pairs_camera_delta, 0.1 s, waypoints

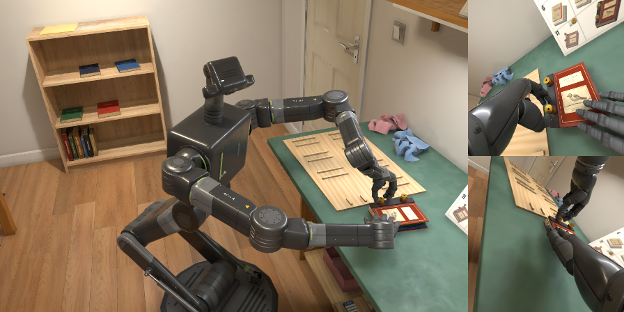R 446 279 1354, 15 72 68, 37 -68 64, 30, tips 55 104 74, 27 144 97, 4 154 102, -18 145 97, -40 123 85. L 499 140 1449, 6 86 51, -90 26 -34, 28, tips 15 -25 124, 23 -68 125, 6 -68 125, -10 -40 66, -21 -39 59. Base. Camera 955, -6 -86 -51

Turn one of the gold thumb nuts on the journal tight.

R: position x=-2 y=+10 z=+4 rotation rx=-3.3 ry=-0.9 rz=+1.7 grip=-15 thumb thumb_x=+0 thumb_y=+0 thumb_z=+0 index index_x=+0 index_y=+0 index_z=+0 middle middle_x=+0 middle_y=-22 middle_z=+19 ring ring_x=+0 ring_y=+0 ring_z=+0 little little_x=+0 little_y=+0 little_z=+0 | L: position x=-2 y=+0 z=+0 rotation rx=-1.0 ry=-20.7 rz=-11.8 grip=-1 thumb thumb_x=+0 thumb_y=+0 thumb_z=+0 index index_x=+0 index_y=+0 index_z=+1 middle middle_x=+0 middle_y=+1 middle_z=+0 ring ring_x=+0 ring_y=+0 ring_z=+0 little little_x=+0 little_y=+0 little_z=+0 | base forward=+0 left=+0 turn_left=+0.0
